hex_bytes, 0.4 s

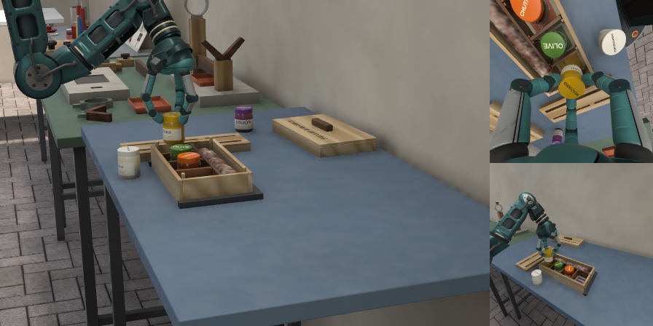R -154 374 1639, -1 100 0, -73 -1 68, 38, tips 0 -27 152, 24 14 152, -24 14 152. Base. Camera 491, -1 28 96, 100 2 0

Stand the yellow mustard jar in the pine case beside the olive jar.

80D7EE818800800800D7680080080080080080080180080C800800800
